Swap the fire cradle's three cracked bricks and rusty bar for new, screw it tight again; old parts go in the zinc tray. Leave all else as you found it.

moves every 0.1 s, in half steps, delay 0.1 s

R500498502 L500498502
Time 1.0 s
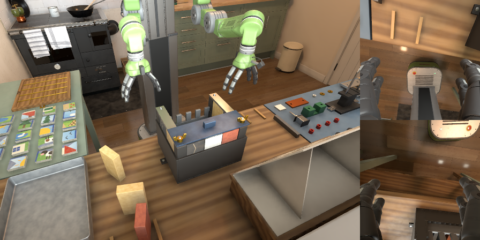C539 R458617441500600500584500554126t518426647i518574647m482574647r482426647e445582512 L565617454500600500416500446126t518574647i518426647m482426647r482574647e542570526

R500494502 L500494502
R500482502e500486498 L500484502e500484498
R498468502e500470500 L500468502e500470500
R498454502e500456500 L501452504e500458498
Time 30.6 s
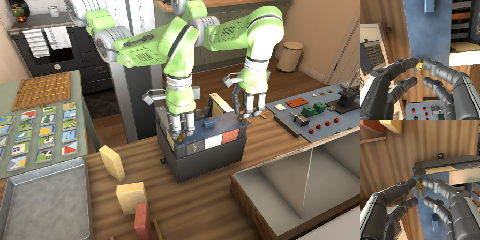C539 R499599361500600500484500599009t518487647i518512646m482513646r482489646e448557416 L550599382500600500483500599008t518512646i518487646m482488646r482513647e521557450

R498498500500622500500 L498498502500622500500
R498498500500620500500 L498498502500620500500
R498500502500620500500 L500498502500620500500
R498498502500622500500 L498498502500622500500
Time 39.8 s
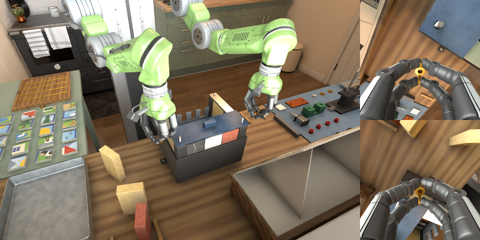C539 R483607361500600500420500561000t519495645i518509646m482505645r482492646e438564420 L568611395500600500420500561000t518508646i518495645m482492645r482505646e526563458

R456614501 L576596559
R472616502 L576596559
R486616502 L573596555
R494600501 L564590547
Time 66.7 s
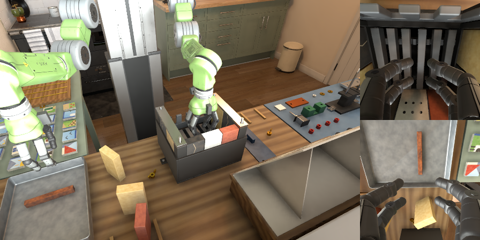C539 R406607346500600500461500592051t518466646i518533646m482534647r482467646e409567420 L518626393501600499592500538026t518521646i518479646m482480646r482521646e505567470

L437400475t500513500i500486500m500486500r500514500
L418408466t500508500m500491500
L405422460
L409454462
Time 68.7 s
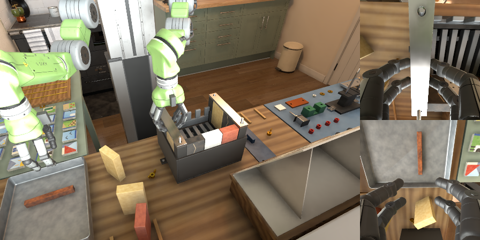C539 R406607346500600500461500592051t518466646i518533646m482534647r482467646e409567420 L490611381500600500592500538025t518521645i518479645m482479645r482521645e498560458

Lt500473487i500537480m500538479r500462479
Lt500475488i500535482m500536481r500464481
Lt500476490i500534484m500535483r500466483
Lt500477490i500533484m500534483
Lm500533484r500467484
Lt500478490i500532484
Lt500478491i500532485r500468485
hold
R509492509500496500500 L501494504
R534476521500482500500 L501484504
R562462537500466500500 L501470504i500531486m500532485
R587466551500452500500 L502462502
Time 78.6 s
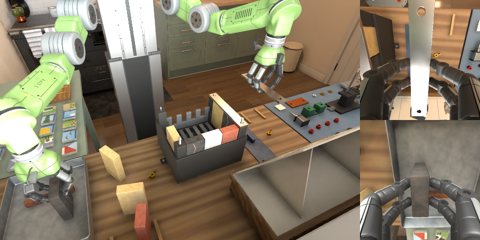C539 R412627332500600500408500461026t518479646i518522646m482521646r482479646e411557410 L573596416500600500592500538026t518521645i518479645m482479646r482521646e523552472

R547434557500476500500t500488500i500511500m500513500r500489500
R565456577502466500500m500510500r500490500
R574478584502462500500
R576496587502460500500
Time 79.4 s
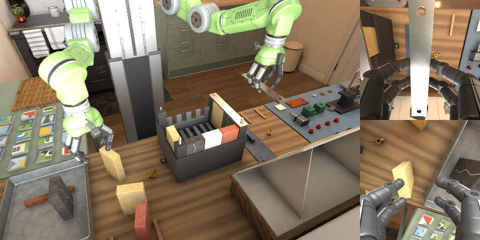C539 R436615359500600499433499426050t518467646i518533646m482533646r482467646e416558434 L573596416499600500592500538026t518521645i518479645m482479646r482521646e523552471

R518512524
hold
hold
hold
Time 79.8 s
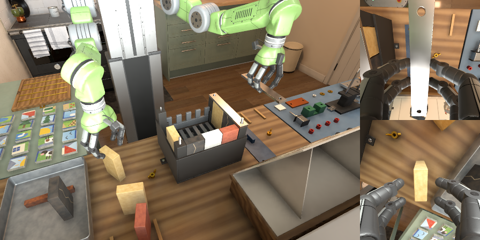C539 R442618364500600500440500420051t518467647i518533646m482533646r482466647e417559438 L573596416499600500592500538026t518521645i518479645m482479646r482521646e523552471

hold
hold
hold
R496500501
hold
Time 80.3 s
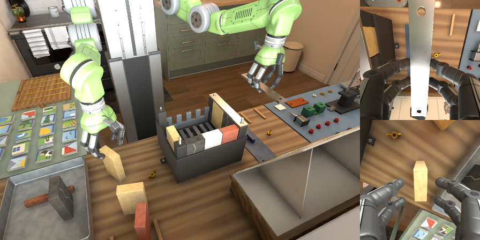C539 R442619364500600500440500420050t518467647i518533646m482533646r482466647e417559438 L573596416500600500592500538026t518521645i518479645m482479646r482521646e523552471

hold
R498498502
R498502502t500503500i500498501m500498501r500503500
R498520502t500509500i500492501m500492501r500509500
R498540502500502500500t500513499i500488500m500488500r500512499
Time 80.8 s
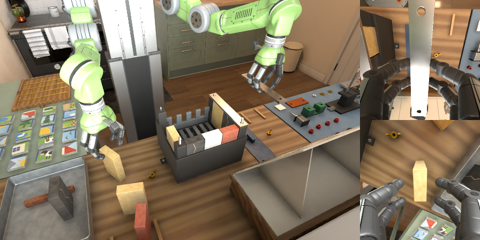C539 R441619364500600500440500420050t518467647i518533646m482533646r482467647e417559438 L573596416499600500592500538026t518521645i518479645m482479646r482521646e523552471

R498552502t500512500i500487500m500487500r500513500
R498548502t500505498i500493498m500493498r500507498
R498530500t500514495i500480493m500480493r500521493
Rt500520491i500472487m500473487r500528487
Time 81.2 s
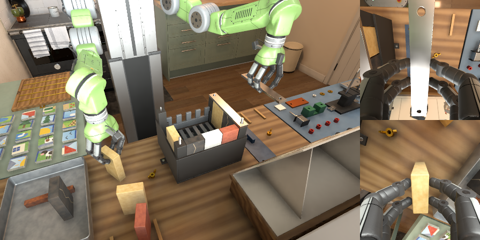C539 R441628364500600500439500421025t518480647i518521647m482521647r482479647e417562437 L573596416499600500592500538026t518521645i518479645m482479646r482521646e523552471

Rt500525489i500467483m500467483r500533483
Rt500527487i500464481m500464481r500536481
Rt500525487m500465481r500535481
Rt500524488i500465482m500466482r500533483
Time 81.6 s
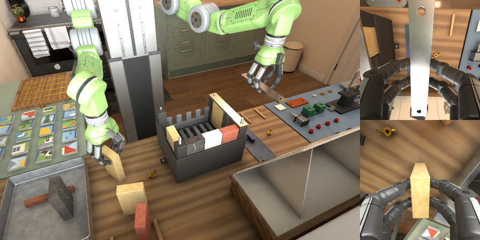C539 R441629364500600500439500421021t518483645i518519645m482519645r482482645e417563437 L573596416500600500592500538026t518521645i518479645m482479646r482521646e523552471

Rt500523489i500467483m500467483r500532484
Rm500468484r500531484
Rt500522490i500467484
Rr500530485
R498498500i500468484
R498490500
R503474504500502500500m500469485
R520446513498508498500
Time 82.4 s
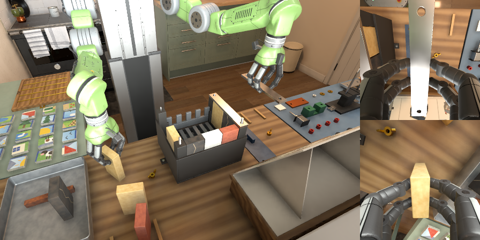C539 R441629364500600500439500421021t518483645i518519645m482519645r482482645e417563437 L573596416499600500592500538026t518521645i518479645m482479646r482521646e523552471

R541424528497514496500
R559412541495520497500
R569406550495524495500t500521490i500469485r500529486
R575406553495526495500
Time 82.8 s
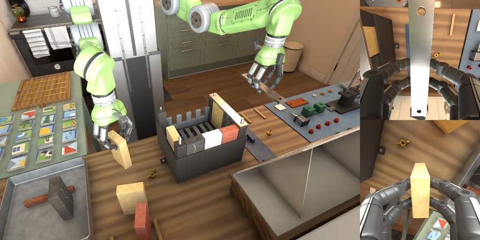C539 R450614370502600497431499428021t518483645i518519645m482519645r482482645e417560441 L573596416500600500592500538026t518521645i518479645m482479646r482521646e523552471

R579410552497526494500
R581414552497526494500
R581416552495526495500
R581418554495528495500e524482496
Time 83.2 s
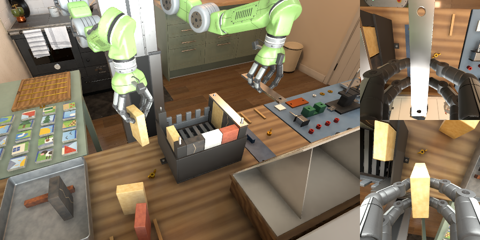C539 R467597380504600493419500442021t518482645i518519645m482519645r482482645e419555444 L573596416499600500592500538026t518521645i518479645m482479646r482521646e523552471

R580422556495528495500
R573444553495526495500 Lt500480492m499530486
R562470545495520497500
R537490527498512498500
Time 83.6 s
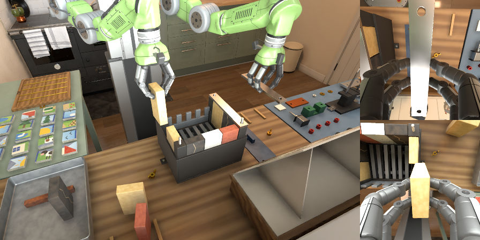C539 R483584391505599488409500458021t518482645i518519645m482519645r482482645e424552444 L573596416500600500592500538026t518521645i518479645m482479646r482521646e523552471

hold
hold
hold
hold
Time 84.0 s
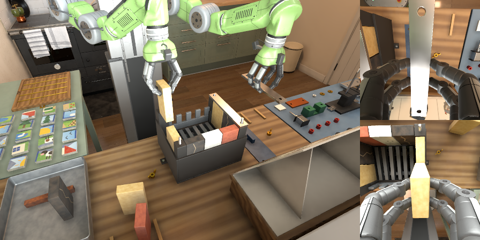C539 R486584392505599487408500461021t518482645i518519645m482519645r482482645e426552444 L573596416499600500592501538026t518521646i518479645m482479646r482521646e523552471

L496494503
R499500504
R497506505
R497512505
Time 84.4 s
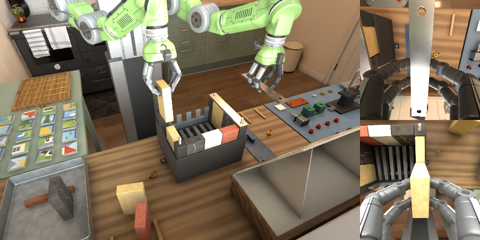C539 R486584393505599488408500461021t518482645i518519645m482519645r482482645e426552444 L573596416499600500592500538026t518521646i518479645m482479646r482521646e523552471

R494514503
R495510507
R492502511
R493502509502500500500
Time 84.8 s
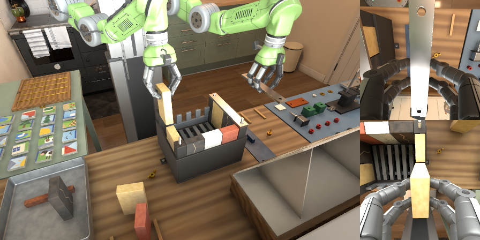C539 R486587393505599488408500461021t518482645i518519645m482519645r482482645e426554445 L573596416499600500592501538026t518521646i518479645m482479646r482521646e523552471

R498508498507500503500
R503520491511500506500
R504526487513500506500
R504534487513500504500m500470485
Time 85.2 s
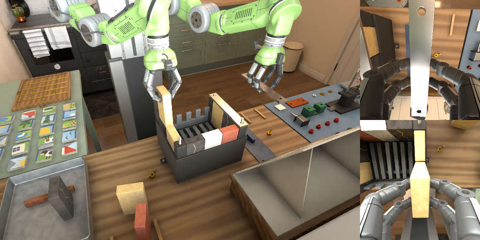C539 R486590393503600492408499461021t518482645i518519645m482519645r482482645e427554443 L573596416499600500592500538026t518521646i518479645m482479646r482521646e523552471

R502540490513500504500
R499544494509500503500
R498550498
R496554501
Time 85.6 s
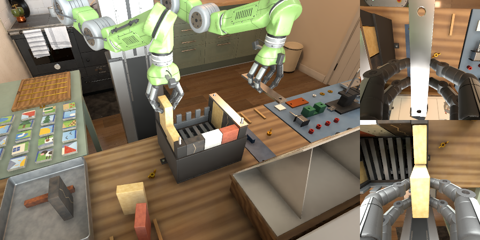C539 R487600390500600500408500461021t518482645i518519645m482519645r482482645e430556440 L573596416499600500592500538026t518521646i518479645m482479646r482521646e523552471

R492558501
R492554501
R494544501
R496532503
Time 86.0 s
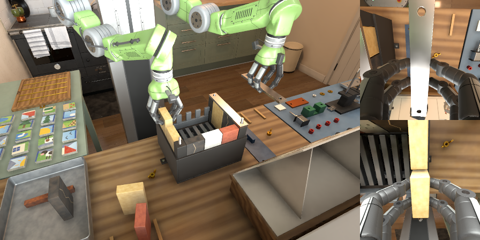C539 R487612390500600500408500461021t518482645i518519645m482519645r482482645e429562440 L573596416499600500592500538026t518521646i518479645m482479646r482521646e523552471

R498522502
R498512502
hold
hold
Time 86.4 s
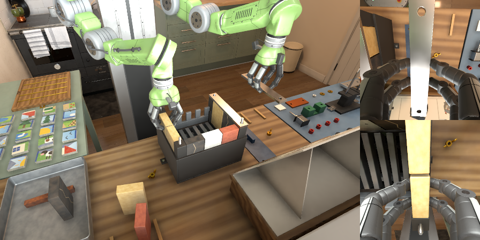C539 R487617390500600500408500461021t518482645i518519645m482519645r482482645e428565441 L573596416499600500592500538026t518521646i518479645m482479646r482521646e523552471

hold
R496500503t500511496i500484494m500484494r500515494
Rt501500500i500499500m500499500r500501500
Rt500499500i500501500m500501500r500499500
R498494500500504500500t500499500i500501500m500501500r500499500
R509466491500522500500t500498500i500501500m500501500r500499500
R519438479500542500500t500498500i500502500m500502500r500498500
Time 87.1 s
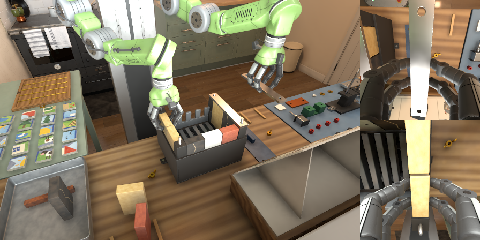C539 R487616390500600499407500462025t519480646i518521646m482521646r482480646e428565441 L573596416499600500592500538026t518521646i518479645m482479646r482521646e523552471

R531436467500562500500t500490500i500509500m500509500r500491500
R536454460500574500500t500487500i500511500m500512500r500488500
R540470455500580500500t500490500m500510500
R540478455500582500500m500505500
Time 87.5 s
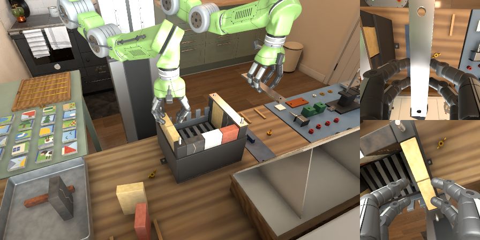C539 R493606384500600500400500501041t519471646i518528646m482529646r482473646e436560434 L573596416500600500592500538026t518521646i518479645m482479646r482521646e523552471

R538482458500582500500r500497501
R538482458498582498500i500501501
R538486458498582498500
R538490458500580498500
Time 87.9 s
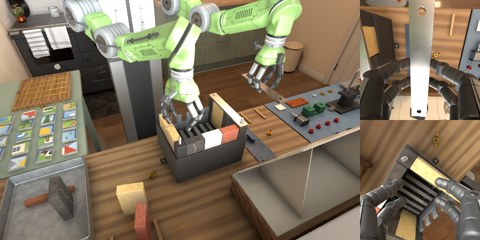C539 R501602374499600500417499556050t519467646i518533646m482533646r482467647e446557425 L573596416500600500592500538026t518521646i518479645m482479646r482521646e523552471

R533500463500572498500
R528508469500562498500
R515508481498538500500
hold
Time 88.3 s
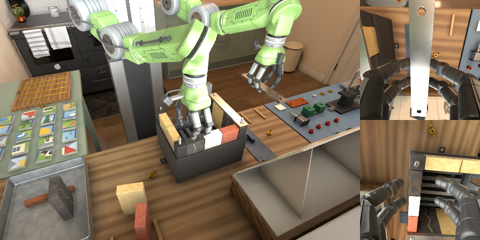C539 R508602367499600500451499587051t519467646i518533647m482533646r482466647e453554417 L573596416500600500592500538026t518521646i518479645m482479646r482521646e523552472

hold
hold
hold
hold
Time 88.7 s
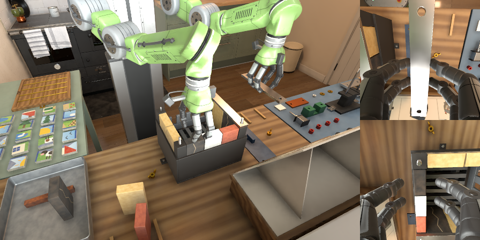C539 R510602365499600500462500592051t519467646i518533647m482533646r482466647e454554417 L573596416499600500592500538026t518521646i518479645m482479646r482521646e523552472

R496498501
hold
R494498501
hold
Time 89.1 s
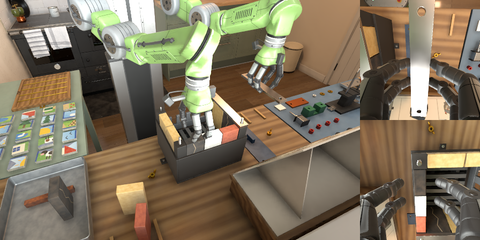C539 R510602365499600500461500592051t519467646i518533647m482533646r482466647e454554417 L573596416499600500592501538026t518521646i518479645m482479646r482521646e523552472

hold
R496528503500500498500t500502501i500497500m500498501r500503500
R498558502t500508501i500491500m500492501r500509500
R496572503t500511500i500487499m500488500r500512499
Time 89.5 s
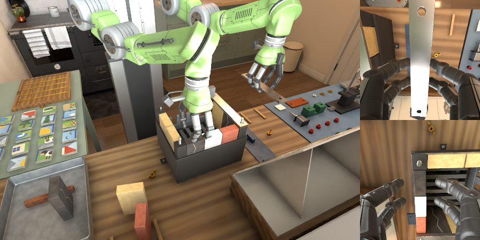C539 R510603365499600500461500592051t519467646i518533647m482533646r482466647e453555417 L573596416499600500592501538026t518521646i518479645m482479646r482521646e523552472

R498562500500500498500t500512500i500487500m500487500r500513500
R496538503t500504499i500494499m500494499r500506499
R496514503t500514495i500480493m500480493r500520493
Rt500523490i500468484m500469485r500531485
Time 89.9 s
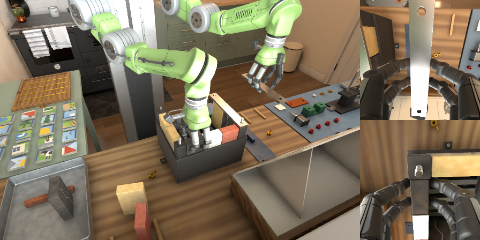C539 R510617365500600500461500592026t519479647i518520647m482521647r482479647e453559418 L573596416499600500592501538026t518521646i518479645m482479646r482521646e523552472

Rt500525489i500465482m500466482r500535482
Rt500525488i500465481m500465481r500535481
Ri500466482m500466482r500534482
Rt500523489i500467482m500467483r500533483
Ri500468483m500468484r500532484
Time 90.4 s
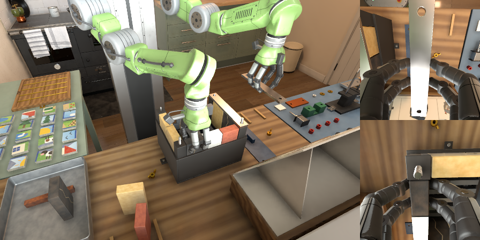C539 R510617365500600500461500592021t519482645i518518646m482518645r482482645e452559418 L573596416499600500592501538026t518521646i518479645m482479646r482521646e523552472

hold
Rt500522490m500469484
R496496501
R496486501
R496470503
R498446502 Li499530486m499530487r499470487
R498428502i500469484r500531484
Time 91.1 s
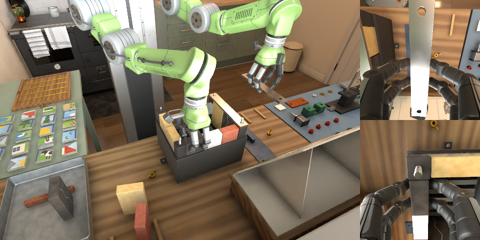C539 R510615365500600500461500592021t519481645i518518646m482518645r482482645e452559418 L573596416499600500592501538026t518521646i518479645m482479646r482521646e523552472

R498412500
R496406503
R496402503
R496404501
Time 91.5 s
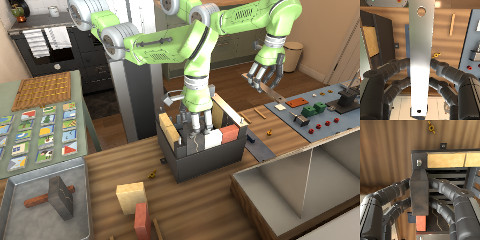C539 R510599365501600500461501592021t519481645i518518646m482518645r482482645e453553417 L573596416499600500592501538026t518521646i518479645m482479646r482521646e523552472

R492400499 Li499529486m499529487r499471486
R476402500
R435430496
R392470493
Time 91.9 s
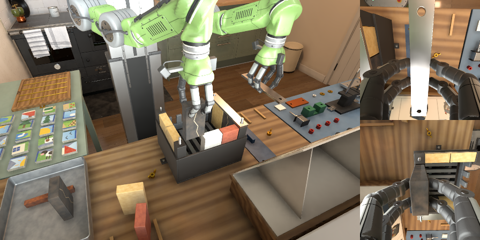C539 R508580365501600499461501592021t519481645i518518646m482518645r482482645e454543416 L573596416499600500592501538026t518521646i518479645m482479646r482521646e523552472

R367510492
R363534491
R367550492
R373554491
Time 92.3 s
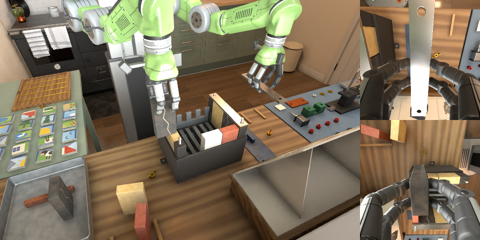C539 R485580363501600499461501592021t519481645i518518646m482518645r482482645e439545420 L573596416499600500592501538026t518521646i518479645m482479646r482521646e523552472

R375558491
R375556491
R373558493
R373556493
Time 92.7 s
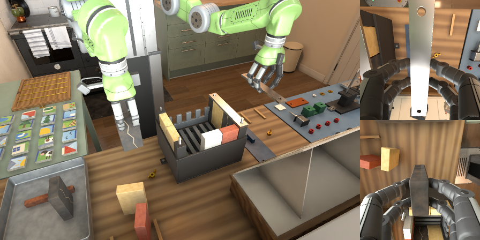C539 R460592361501600500461501592021t519481645i518518646m482518645r482482645e425554427 L573596416499600500592501538026t518521646i518479645m482479646r482521646e523552471

R373556493
R375554491
R377556493
R377558493
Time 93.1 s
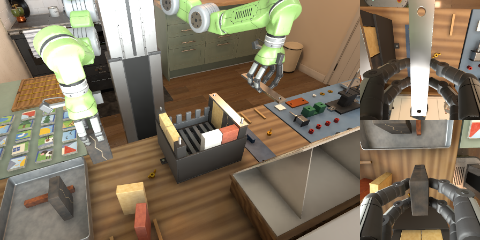C539 R434604359501600500461501592021t519481645i518518646m482518645r482482645e416561432 L573596416499600500592501538026t518521646i518479645m482479646r482521646e523552471

R379560492
R383562492
R400564493
R422562496
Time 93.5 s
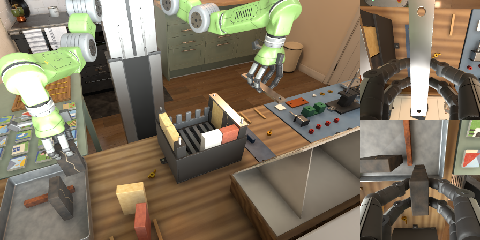C539 R409617357501600500461500592021t519481645i518518646m482518645r482482645e410566433 L573596416499600500592500538026t518521646i518479645m482479646r482521646e523552471

R457548499
R484532500
R498514502
hold
